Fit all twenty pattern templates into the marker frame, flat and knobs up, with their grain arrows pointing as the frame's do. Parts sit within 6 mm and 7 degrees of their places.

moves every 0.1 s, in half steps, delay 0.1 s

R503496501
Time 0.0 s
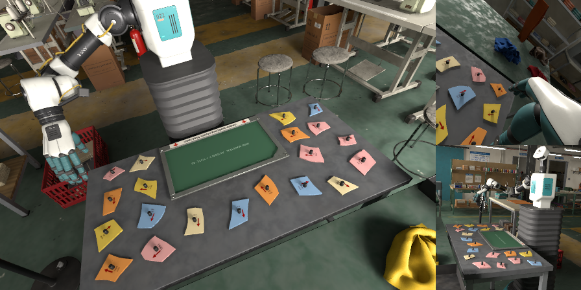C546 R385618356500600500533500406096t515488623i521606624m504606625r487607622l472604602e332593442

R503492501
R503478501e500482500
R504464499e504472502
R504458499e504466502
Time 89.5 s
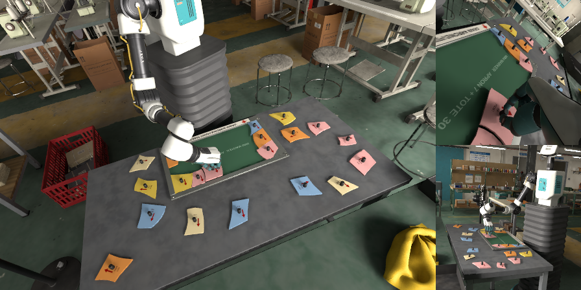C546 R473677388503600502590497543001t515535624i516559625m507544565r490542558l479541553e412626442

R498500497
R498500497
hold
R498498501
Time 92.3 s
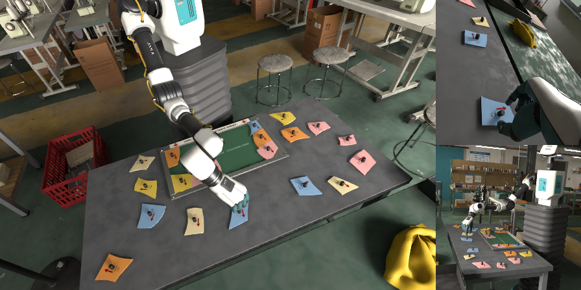C546 R495672343500600501589500454019t515524625i515571626m506544574r490541565l479539560e442611424

R503506498498504501500
hold
hold
hold
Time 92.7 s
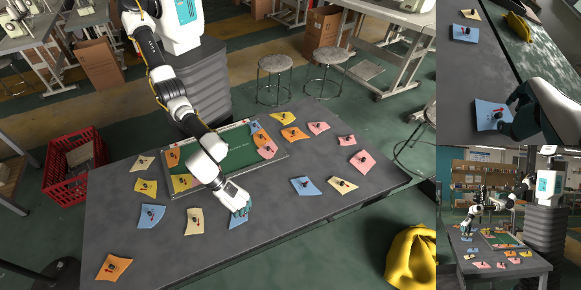C546 R496674341500600500586500449019t515524625i515571626m507544574r490541566l479539560e444609423

hold
hold
R501496504
hold
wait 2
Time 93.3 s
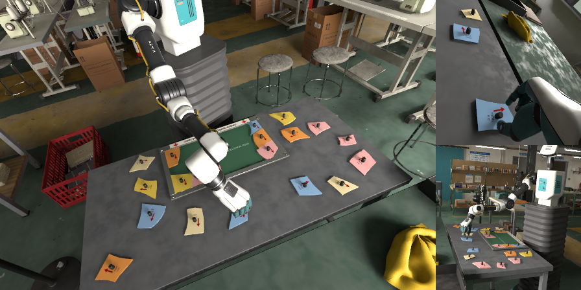C546 R496674341500600500586500449019t515524625i515571626m507544574r490541566l479539560e444609423

R501506504t500506500i500493500
R501518504
R501522504t500506500i500493500
R499518503t500505500i501493500
R499508503t500505500i501493500
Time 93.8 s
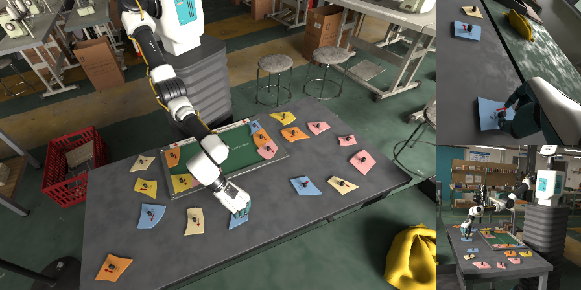C546 R496678342500600500586500449010t515529625i515564626m507544574r490541566l479539560e445608423

Rt500505500i501493500
Rt500506500i501493500
Rt500503499i500496499
Rt500507498i501492497m500500498r500500498l500500498
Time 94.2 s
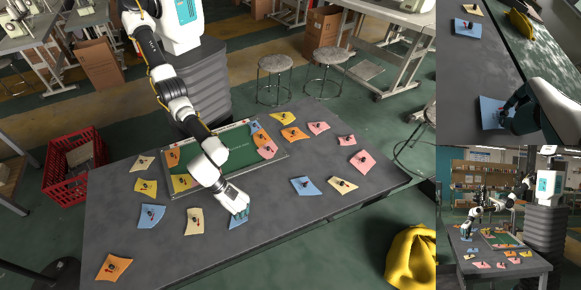C546 R496679342500600500586500449003t515533625i516558627m507544574r490541566l479539560e446608422

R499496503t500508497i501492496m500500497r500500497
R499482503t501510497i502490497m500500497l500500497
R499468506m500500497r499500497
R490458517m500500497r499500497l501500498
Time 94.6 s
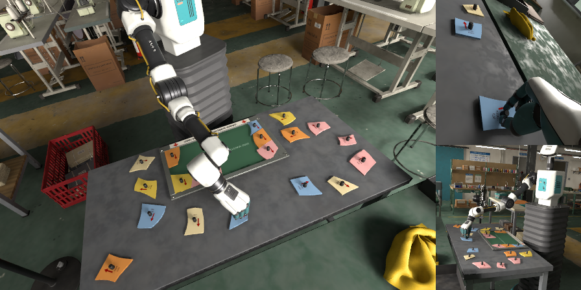C546 R496679342500600500586500449002t515534625i516557626m507544572r491541564l479539558e445608423

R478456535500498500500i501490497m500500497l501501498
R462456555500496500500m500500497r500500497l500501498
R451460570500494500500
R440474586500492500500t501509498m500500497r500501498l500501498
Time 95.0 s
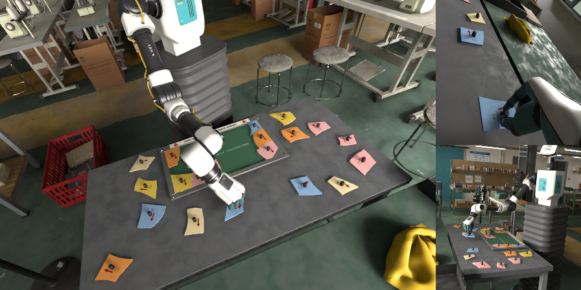C546 R492670347500600500587500450001t515534625i516557626m507544568r490541560l479540555e437617430

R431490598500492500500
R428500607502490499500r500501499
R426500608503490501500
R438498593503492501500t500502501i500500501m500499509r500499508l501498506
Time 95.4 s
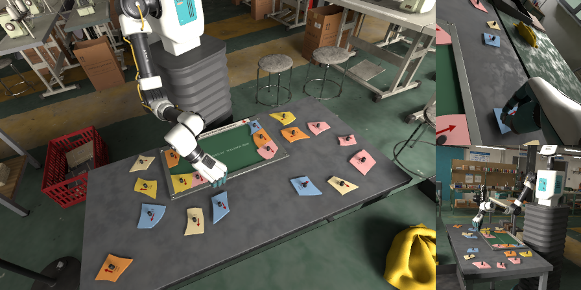C546 R479667366500600499589499455000t516539624i517551625m507544565r490541558l478541553e417627444

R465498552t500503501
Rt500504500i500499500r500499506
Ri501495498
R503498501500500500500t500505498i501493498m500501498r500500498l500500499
